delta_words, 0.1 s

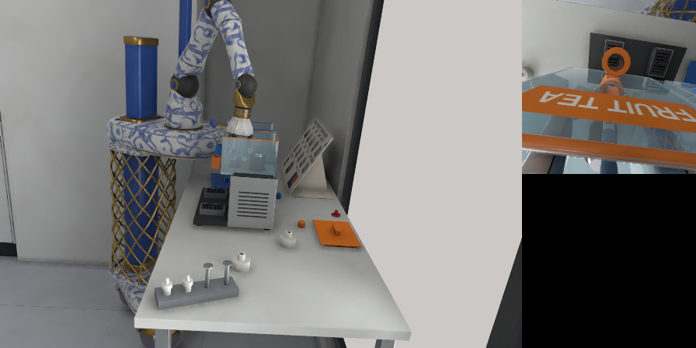R -52 407 1330, -7 100 -3, 34 5 94, 9, tips 0 -13 146, 11 6 146, -10 5 146. Base. Camera 1349, 3 32 95, 100 -9 0

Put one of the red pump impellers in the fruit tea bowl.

R left 1 tipaway 0 open 1t500499500i501501500m499501500 B500500500
